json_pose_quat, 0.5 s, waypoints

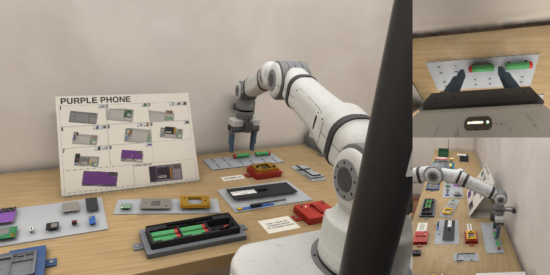R 799 -132 844, 0 1 -100, 2 -100 -1, 78. Camera -317 445 1299, 89 -34 -32, -34 -94 5
{"arm": {"position": [0.799, -0.132, 0.844], "rotation": [0.003, -1.000, -0.008, -0.001], "gripper": 0.078}}

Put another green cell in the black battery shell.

{"arm": {"position": [0.799, -0.132, 0.831], "rotation": [0.003, -1.000, -0.009, -0.002]}}
